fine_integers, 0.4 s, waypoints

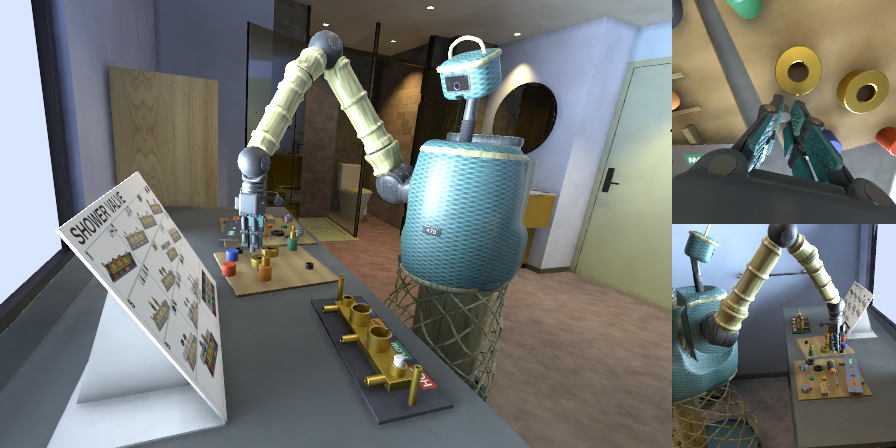R 619 -367 44, 0 0 -100, 84 54 0, 12. Base. Camera 1194 411 364, -75 -61 -25, -65 76 9
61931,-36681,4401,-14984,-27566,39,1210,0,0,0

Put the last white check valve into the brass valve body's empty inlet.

62478,-33144,9219,-14901,-27543,109,1,6,0,6
